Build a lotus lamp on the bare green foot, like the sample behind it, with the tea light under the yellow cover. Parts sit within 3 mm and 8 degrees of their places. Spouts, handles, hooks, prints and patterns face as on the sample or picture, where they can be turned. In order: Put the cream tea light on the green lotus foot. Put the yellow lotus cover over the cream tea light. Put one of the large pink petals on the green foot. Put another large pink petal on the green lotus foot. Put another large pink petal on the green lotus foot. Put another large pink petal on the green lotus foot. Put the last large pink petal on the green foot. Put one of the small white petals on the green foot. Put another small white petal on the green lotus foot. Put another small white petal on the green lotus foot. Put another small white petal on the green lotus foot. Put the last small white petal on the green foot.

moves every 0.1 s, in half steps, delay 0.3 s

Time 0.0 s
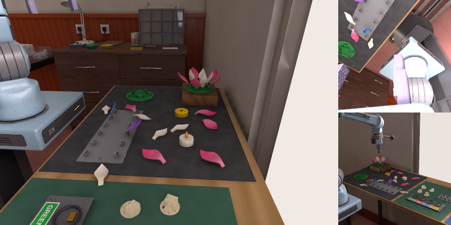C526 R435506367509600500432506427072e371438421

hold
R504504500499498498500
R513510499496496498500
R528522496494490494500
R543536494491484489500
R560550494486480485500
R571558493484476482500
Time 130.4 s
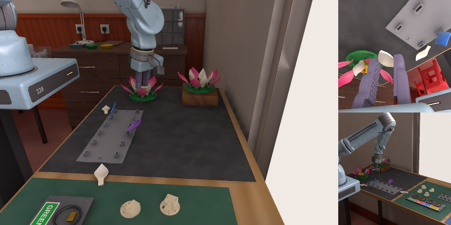C526 R477560415487598511433500426021e446455361

R496492524482528486500e511466571
R494494525480528487500e514474571
R494498525478528488500
R493500523478528490500
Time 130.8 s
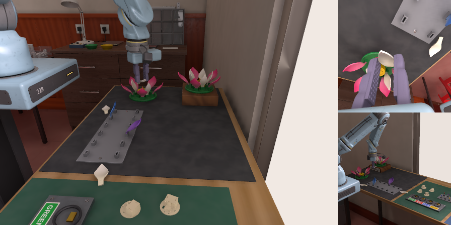C526 R476558421500600500419500442021e448445375

R493502523478530490500
R494504525478530490500
R492506526477528493500
R491508524476528496500
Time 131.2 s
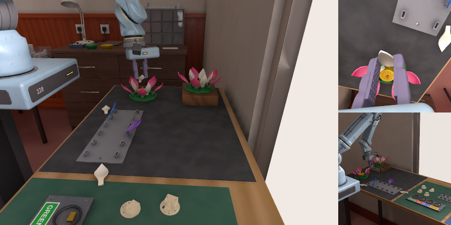C526 R475557426507598483408500460021e451441390

R490510525476528496500
R491512524476528496500
R490514525477528498500
R490514525477528500500
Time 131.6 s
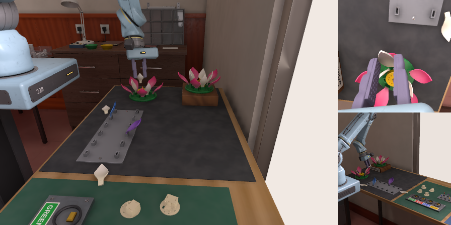C526 R473558431506594465402499481021e456443405

R490516525477528500500
R490518525478528502500e523544552
R490518525477528505500e522548547
R488520526477528505500
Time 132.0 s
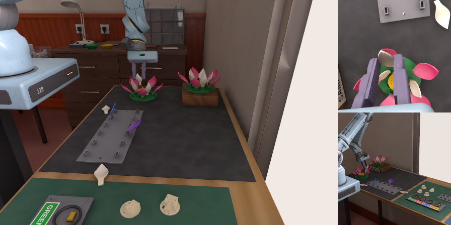C526 R471561436499586449400500502021e461449418

R489518523480524505500
R491514520484520505500
R495510515489514505500
R496506509492508503500
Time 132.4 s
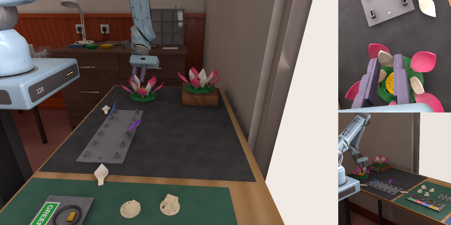C526 R469565442484576437403500523021e465459429

R497504502
hold
R500500500
hold
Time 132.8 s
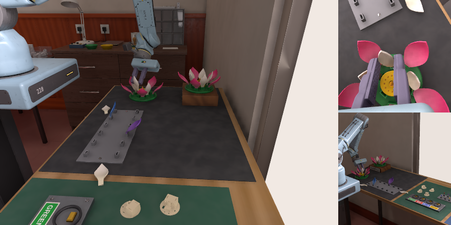C526 R467567445475569432406499534021e467465435

R501500502
R502506503499504498500
R501512506498506497500
R501518506
R501520502
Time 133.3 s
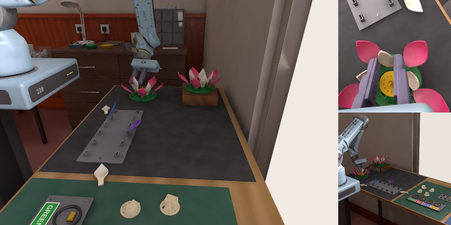C526 R467568445475569432406500535021e467465436

R500518500
R500514500
R500514500
R503516501
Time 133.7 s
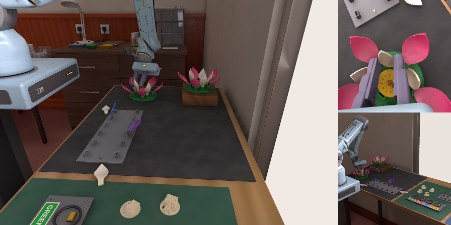C526 R467572446474568432407501537021e468468437

R503516501
R500516500
hold
R501510502
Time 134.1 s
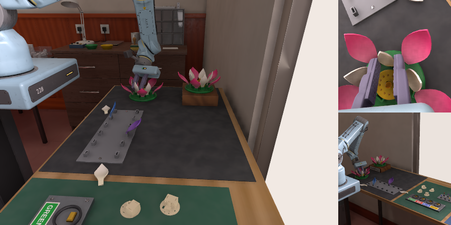C526 R468574446474568432407502537021e468471438

R499508503503500501500
hold
hold
R499504503
R499502503503500501510
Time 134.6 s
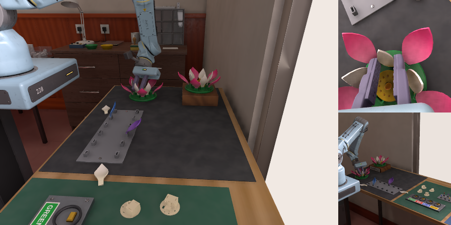C526 R468575446474568431407502537021e469472438

R498500504
R497498502501500502505
R496496500
R494498501
R497500502500500500503
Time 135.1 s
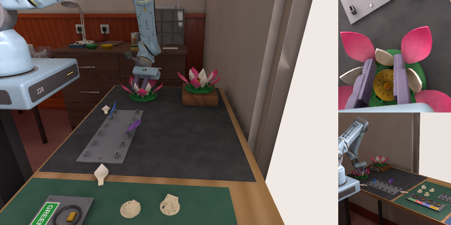C526 R467575446474568432407502537030e469472438

R498500501
hold
hold
hold
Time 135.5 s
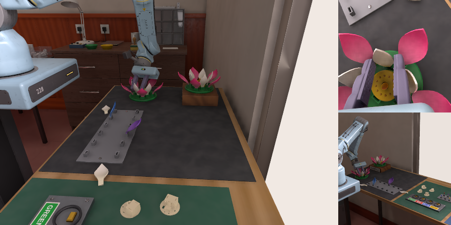C526 R466575447474568432407501537028e469472438

hold
hold
R501490502e499494491
R501474502
R501448502
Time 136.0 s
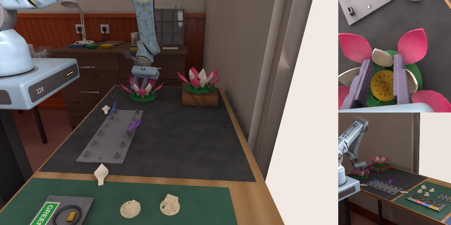C526 R466575447473568432407501537031e469471438

R500432500502502499500
R498438485508512497500
R494456468513524494500
R496476460515532491500
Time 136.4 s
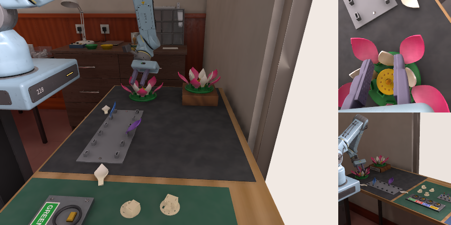C526 R467567447474568432407501537031e467467437

R496486460515534491505e497476415
R498494459515534491500
R498498459516534488500
R497498462515534486500
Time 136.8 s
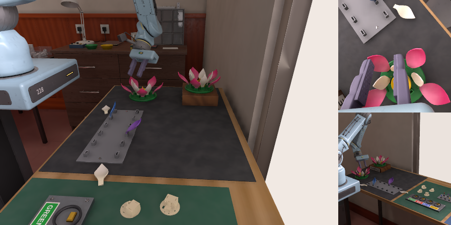C526 R466559441466576444416502554031e464456425

R498498459513534487500
R500500458512534485500
R500500458512534485500
R498500459511534484500
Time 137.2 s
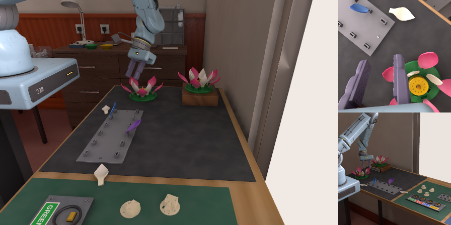C526 R465558432462584463432502574036e462451408

R501502460510532482500e470484436
R501502460508532483500
R501502457508534483500
R501500457506534482500
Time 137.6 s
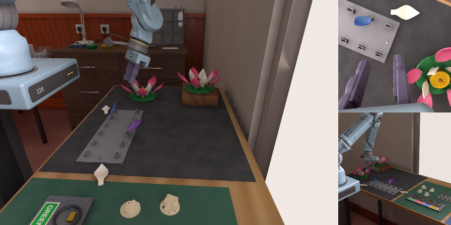C526 R465558423465591480453502588036e456447393

R502500458505532481500
R501502457503532482500
R501502457503534482500
R503502456502534480500
